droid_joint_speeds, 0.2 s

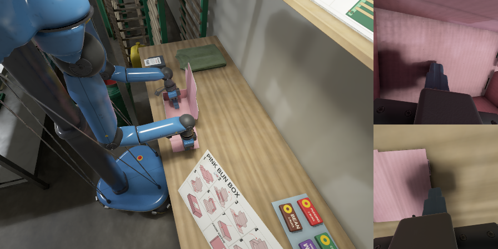R joints 5 -12 101 0 -89 4, 354 -240 44, -1 0 -100, -16 -99 0, 0. L joints -13 -3 86 18 -73 -5, 421 68 24, 10 -33 -94, -26 -92 30, 0. Torso joints 830. Base. Camera 148 -725 970, 23 54 -81, 91 -41 -1

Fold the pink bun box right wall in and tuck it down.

[0.13, 0.01, -0.07, 0.01, 0.06, 0.11, 1.00, 0.00, 0.06, -0.25, 0.02, 0.18, -0.06, 1.00, -0.001, 0.000, 0.000, 0.00]
